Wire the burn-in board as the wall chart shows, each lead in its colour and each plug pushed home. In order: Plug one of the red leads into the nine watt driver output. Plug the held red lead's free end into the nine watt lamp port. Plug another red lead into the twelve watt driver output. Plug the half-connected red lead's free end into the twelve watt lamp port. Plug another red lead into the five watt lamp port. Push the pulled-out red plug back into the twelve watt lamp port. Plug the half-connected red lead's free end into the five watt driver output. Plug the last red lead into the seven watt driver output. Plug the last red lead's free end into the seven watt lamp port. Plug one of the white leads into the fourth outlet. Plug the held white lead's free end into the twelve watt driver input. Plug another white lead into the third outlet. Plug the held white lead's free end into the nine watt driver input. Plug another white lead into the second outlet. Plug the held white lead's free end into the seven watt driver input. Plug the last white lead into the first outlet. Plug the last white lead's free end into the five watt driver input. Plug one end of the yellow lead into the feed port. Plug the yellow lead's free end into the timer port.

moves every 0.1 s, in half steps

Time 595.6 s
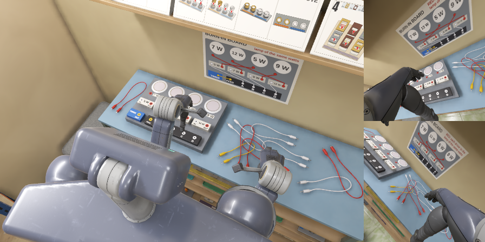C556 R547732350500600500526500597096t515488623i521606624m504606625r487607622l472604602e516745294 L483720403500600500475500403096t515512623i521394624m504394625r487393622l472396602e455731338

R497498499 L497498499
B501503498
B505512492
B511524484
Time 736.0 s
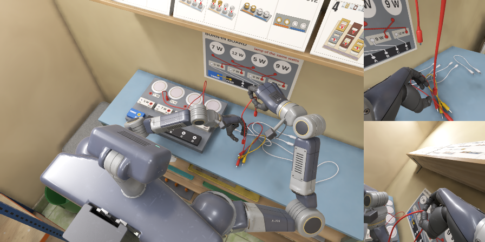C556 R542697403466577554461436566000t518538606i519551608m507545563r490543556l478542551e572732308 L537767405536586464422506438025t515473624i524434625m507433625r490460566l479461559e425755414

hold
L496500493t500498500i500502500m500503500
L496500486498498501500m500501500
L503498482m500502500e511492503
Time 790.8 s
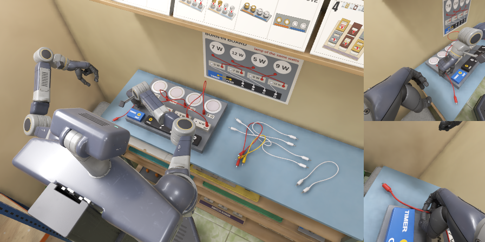C556 R413787473499600500440500580000t518537607i519552609m506543574r490540566l478539560e479731391 L368745480524593471424500435026t515474624i523433626m507433625r490460566l479461559e325733412

Rt500502498i500497498
Rt500505497i501494497m500500499r500500499l501500499
Rt500508495i501492494m500500497r500500497l501500497
Ri502492494
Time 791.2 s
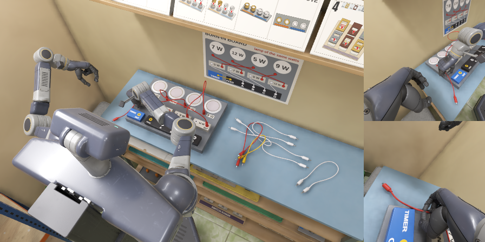C556 R413787473499600500440500580000t518538607i519551608m506543572r490540564l479539558e479731391 L368745480524593471424500435026t515474624i523433626m507433625r490460566l479461559e325733412

Ri502492495m500500497r500500497l501500497
Rm500500497r500500497l501500497
Rm500500497
Rm500500497r500500497l500500498
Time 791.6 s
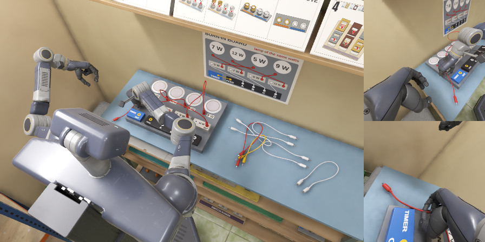C556 R413787473499600500440500580000t518538607i519551608m507543568r490540561l479539555e479731391 L368745480524593471424500435026t515474624i523433626m507433625r490460566l479461559e325733412

Rm500500497r500500497l500500498
Rm500500497 Li500501500
R501490497m500500497r500501498l500501498 Lt500499500m500501500
R501478497
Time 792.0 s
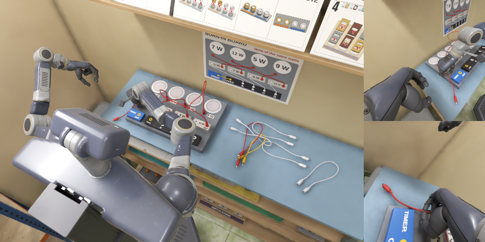C556 R413786473500600500440500580000t518538607i519551608m507544564r491540558l479540552e479731392 L368745480524593471424500435025t515473624i523434626m507433625r490460566l479461559e325733412

R501458497m500501498
R502440496r499501499l500501499
R502426496503500501500m500501499
R501416495505498504500r500501499e516462507
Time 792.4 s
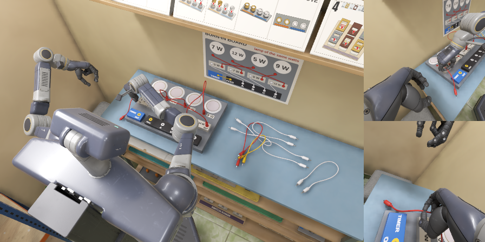C556 R413772473499600502440498580000t518538607i519551608m507545563r490541557l478541551e481726393 L368745480524593471424500435024t515473624i523434626m507434625r490460566l479461559e325733412

R501414495509496507500r500502499l500501500
R506414494515496510500
R514414489522494517500
R527414483525494522500
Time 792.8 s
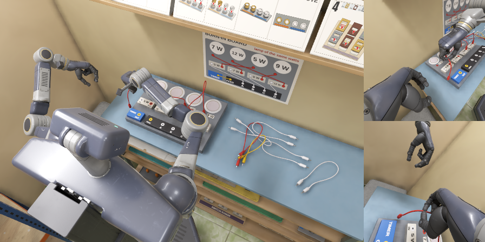C556 R415753472488598515438481576000t518538607i519551608m507545563r490543556l478542551e491721392 L368745480524593471424500435024t515473624i523434626m507434625r490460566l479461559e325733412

R542420477527492526500e587516471
R552430471531490528500e592532459 L504498495
R565448465532490530500e591552445 L518502491500496500500
R575466462529490529500 L534508487499494498500
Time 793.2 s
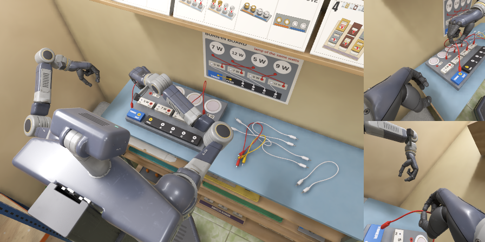C556 R427739466467587536440451564000t518538607i519551608m507545563r490543556l478542551e512728382 L371746479525593472425500434024t515473624i523434626m507434625r490460566l479461559e325734412

R580482461524492525500 L555516479498492497500
R579494464521494520500 L571522474498490497500
R568502469516496516500t500508496 L580524470497488495500e509534488
R556502473509496511500 L585522470497488495500
